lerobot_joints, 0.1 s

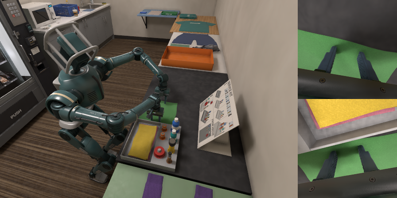R joints 86 6 -95 71 -89 77 -22, 507 43 15, 1 12 -99, -100 6 0, 46. L joints 102 44 -118 87 -74 67 -55, 515 246 14, 0 -11 -99, 100 -4 0, 46. Torso joints 303. Base. Camera 656 -734 863, -19 75 -64, 97 23 -2
{"right_j1.pos": 86.2, "right_j2.pos": 6.2, "right_j3.pos": -95.1, "right_j4.pos": 70.6, "right_j5.pos": -89.3, "right_j6.pos": 77.1, "right_j7.pos": -22.4, "right_grip.pos": 42, "left_j1.pos": 101.7, "left_j2.pos": 44.0, "left_j3.pos": -118.2, "left_j4.pos": 86.7, "left_j5.pos": -74.5, "left_j6.pos": 67.1, "left_j7.pos": -55.4, "left_grip.pos": 42, "t1.pos": 302.7, "forward.pos": 0.0, "left.pos": 0.0, "turn_left.pos": 0.0}

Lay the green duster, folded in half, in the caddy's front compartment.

{"right_j1.pos": 86.0, "right_j2.pos": 6.2, "right_j3.pos": -95.2, "right_j4.pos": 70.5, "right_j5.pos": -89.4, "right_j6.pos": 76.9, "right_j7.pos": -22.4, "right_grip.pos": 36, "left_j1.pos": 101.6, "left_j2.pos": 43.9, "left_j3.pos": -118.3, "left_j4.pos": 86.6, "left_j5.pos": -74.5, "left_j6.pos": 67.0, "left_j7.pos": -55.4, "left_grip.pos": 36, "t1.pos": 302.3, "forward.pos": 0.0, "left.pos": -0.1, "turn_left.pos": 0.0}
